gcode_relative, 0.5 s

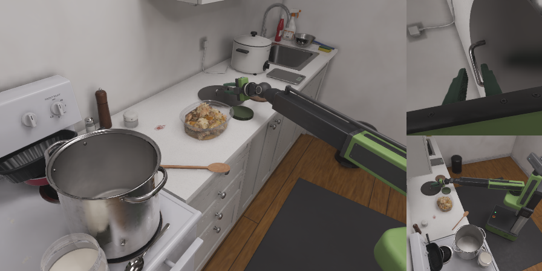R 1053 427 982, 84 43 -34, -31 -14 -94, 27. Camera -253 837 1602, 80 -19 -57, -18 -98 6

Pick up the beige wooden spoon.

G91 G1 X0.0 Y0.0 Z13.0
